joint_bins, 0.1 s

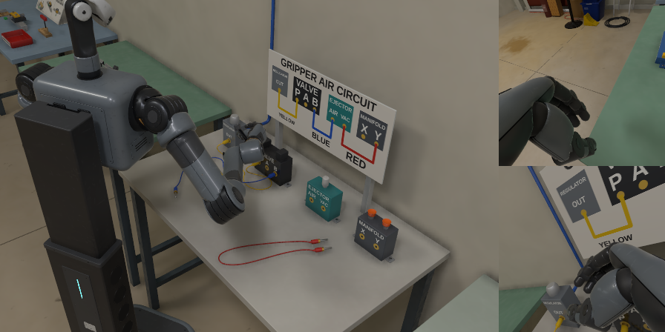R joints -19 47 -15 117 22 -7 84, 527 -248 1064, 46 79 -41, 89 -44 14, 26, tips 17 25 123, 25 68 125, 6 68 124, -13 40 67. L joints 1 22 -15 117 -16 -114 129, 471 355 1039, 41 2 -91, 36 -92 13, 26, tips 17 -26 123, 25 -68 125, 6 -69 124, -13 -40 67. Torso joints 825. Base. Camera -956 -920 2059, 75 33 -58, 41 -91 1

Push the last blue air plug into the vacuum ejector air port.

141 128 116 127 140 116 98 70 128 128 128 128 128 128 128 128 128 128 128 128 128 128 128 128 128 128 128 69 128 128 128 128 128 128 128 128 128 128 128 128 129 128 128 128
